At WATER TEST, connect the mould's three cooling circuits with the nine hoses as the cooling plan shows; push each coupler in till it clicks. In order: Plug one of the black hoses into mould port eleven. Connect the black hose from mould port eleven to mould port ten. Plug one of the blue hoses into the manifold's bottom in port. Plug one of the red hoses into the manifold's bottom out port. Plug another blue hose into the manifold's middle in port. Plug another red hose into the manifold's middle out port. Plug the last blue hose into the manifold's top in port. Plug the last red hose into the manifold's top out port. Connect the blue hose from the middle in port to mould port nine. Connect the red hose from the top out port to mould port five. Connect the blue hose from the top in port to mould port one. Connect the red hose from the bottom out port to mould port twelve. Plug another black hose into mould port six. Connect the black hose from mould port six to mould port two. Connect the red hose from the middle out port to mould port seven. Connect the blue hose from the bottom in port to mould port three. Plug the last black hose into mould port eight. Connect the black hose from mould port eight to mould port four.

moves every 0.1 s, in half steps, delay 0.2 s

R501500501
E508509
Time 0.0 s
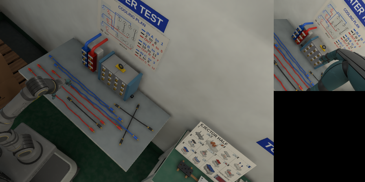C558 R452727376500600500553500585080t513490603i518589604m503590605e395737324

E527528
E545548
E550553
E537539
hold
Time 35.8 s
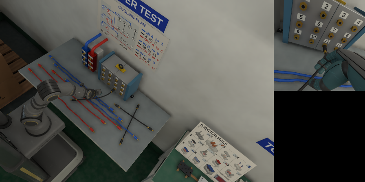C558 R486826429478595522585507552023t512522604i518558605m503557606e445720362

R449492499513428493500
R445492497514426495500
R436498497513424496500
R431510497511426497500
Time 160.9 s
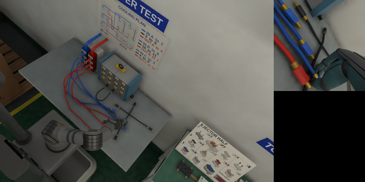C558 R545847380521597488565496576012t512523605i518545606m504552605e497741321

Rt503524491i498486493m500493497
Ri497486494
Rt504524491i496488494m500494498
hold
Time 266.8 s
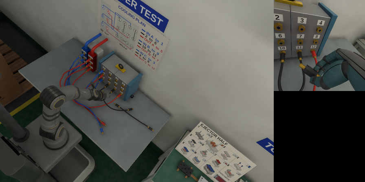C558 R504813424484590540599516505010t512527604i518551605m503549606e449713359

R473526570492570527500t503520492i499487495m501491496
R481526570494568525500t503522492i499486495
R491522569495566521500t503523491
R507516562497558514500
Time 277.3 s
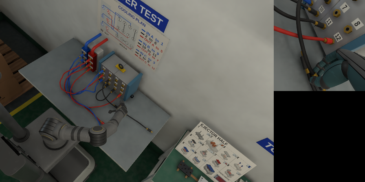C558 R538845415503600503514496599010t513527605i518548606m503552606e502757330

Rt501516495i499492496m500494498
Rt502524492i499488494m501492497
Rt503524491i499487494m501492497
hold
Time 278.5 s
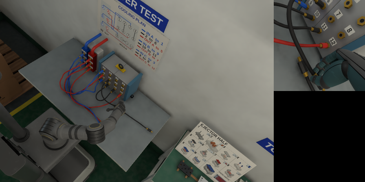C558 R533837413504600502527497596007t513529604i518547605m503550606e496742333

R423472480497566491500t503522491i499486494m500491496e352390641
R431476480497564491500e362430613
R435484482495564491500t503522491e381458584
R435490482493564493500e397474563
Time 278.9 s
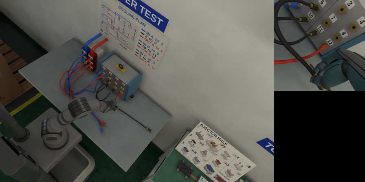C558 R519832410508600498561497579007t512529604i516547605m503550605e472720357

R433498481492566494500
R430504481492566497500
R425510480490568498500
R423514477489570500500
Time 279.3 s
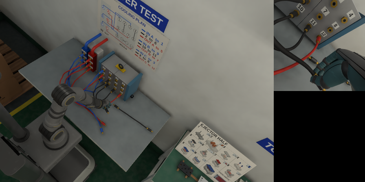C558 R507831406510599492587495549007t512529604i516547605m502550605e456717366

R417520477486574500500
R414526477487574501500
R413534478489572503500
R416542478489568503500
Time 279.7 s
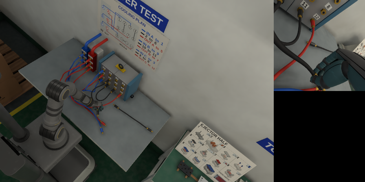C558 R493833402505598483600496506007t512529604i516547605m503550605e450718372

R427548481490558504500
R444552487493546504500
R465550492496530504500
R482544495
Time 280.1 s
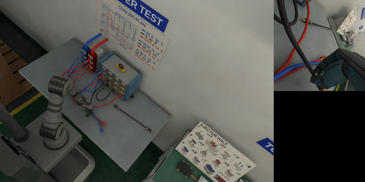C558 R480841398497597477595496470007t513529604i516547605m503550605e450724382

R492530497t502519493i501488495m501493497
Rt502521492i501486494m501492497
R499508496499500501500t501522491
Rt501522491
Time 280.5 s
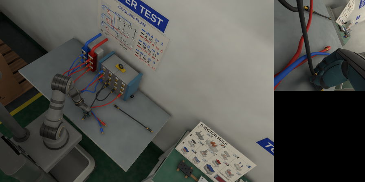C558 R477846398495597477593496463007t514529604i518547605m503549605e451728386

hold
hold
R501498499500500500500
hold
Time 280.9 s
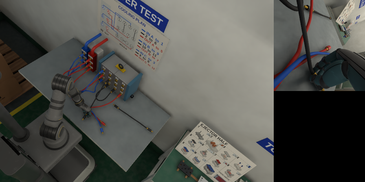C558 R477846398495597476593496463006t515529605i519547605m503549605e451729387

hold
hold
hold
R501500499500500500500
hold
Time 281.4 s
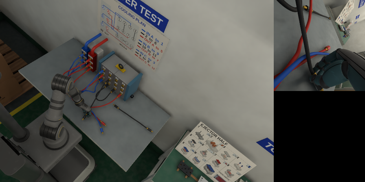C558 R477846398495597477593496462006t515529605i519547605m503549605e451728386

hold
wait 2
Rt500521492i498487495m501493497
Rt499511496i499496497m501499498
Rt498498499i499506499m500506499
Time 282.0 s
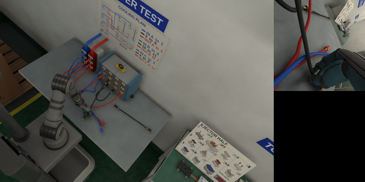C558 R478846398495597477592495462006t515529605i519547605m503549605e451728386

Rt498493500i499510500m500508500
Rt497491500i499510500m500508500
Rt498491500i499507500
Rt499496500i499503500m500502500
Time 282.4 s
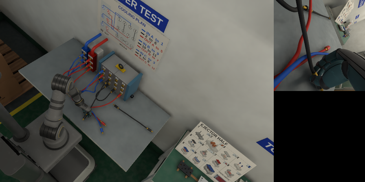C558 R477846398495597477592496462016t514526604i519554605m504555605e451728386

Rt500499500i499500500m500499500
R500490500t500501500m500499500
R497474497500498503500
R496456496
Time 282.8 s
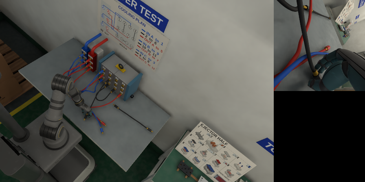C558 R477846398495597477592496462025t513520604i518558605m504558605e451728386

R496444496500498503500
R499448496
R500466497
hold
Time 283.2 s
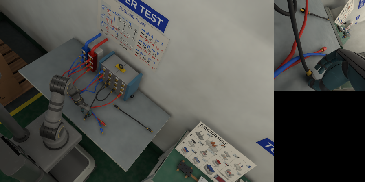C558 R477838397494597477593497463024t513521604i517558605m504558605e450722379

hold
hold
R508498526
R512496553
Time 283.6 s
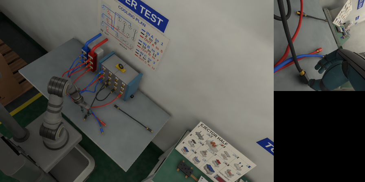C558 R476835397494597476593497463024t513521604i517558605m504558605e450721377

R517496575500494500500
R517496581500486500500
R513496571501470499500
R507496557504454499500
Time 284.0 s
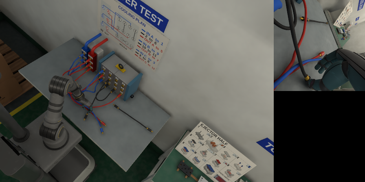C558 R478835406494597476594497465024t513521604i517558605m504558605e451724382

R503496544504440499500
R502498540506432500500
R503498535506428500500
R508498531507426502500
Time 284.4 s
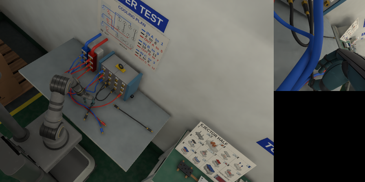C558 R480834416502597477600497493024t513521604i517558605m504558605e450724381

R514496523507426502500
R519498517507426502500
R528498512507428502500
R535498505506428503500
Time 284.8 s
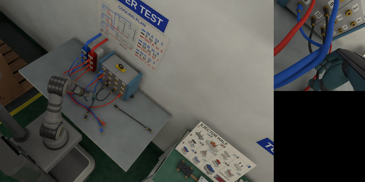C558 R482834422510598483593497538024t513521604i517558605m504558605e449721377

R543498495506428503500
R548498487504426504500e560492453
R550498477504428504500e582496438
R550498471504430504500e592502426
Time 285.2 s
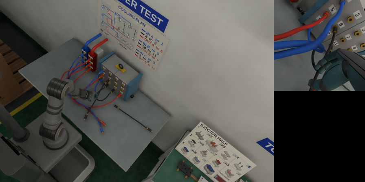C558 R488834423515599492567496574024t513521604i517558605m504557605e454719371

R542498466503434506500e588508419
R533498465503438506500e588516407
R526498467503442506500
R519500471503446506500i501499500
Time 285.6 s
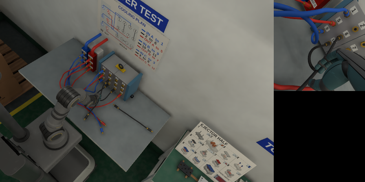C558 R495834418513599499531497595024t513521604i517558605m504557605e469719357

R515500475503448506500
R513496479503448503500e609642302
R513488482506446503500e588682305
R507486482506440503500
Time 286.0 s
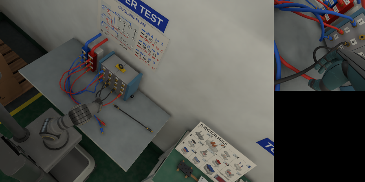C558 R497835413509600502497498600024t513521604i518557605m504557605e488733331

R493490481503432506500
R483496483500428506500i499500500
R475498485498426507500
R471500487498426507500
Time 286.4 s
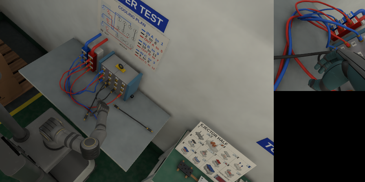C558 R498833409506600507461495592024t513521604i518557605m504558605e496761311

R466500488496426507500
R463498488496428504500e523536539
R465498486496434504500e520526539
R462498484496444504500
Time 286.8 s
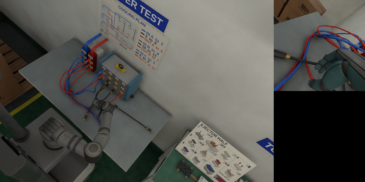C558 R493833406499600507424494565024t513521604i517557605m504558605e499771315

R457498475497462503500
R448496469499478501500
R453494468
R462494475
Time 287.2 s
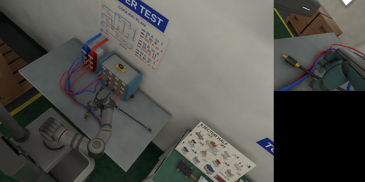C558 R485832403495600505408494538024t513521604i517557605m504558605e501772317

R479496487
R492498494
hold
hold
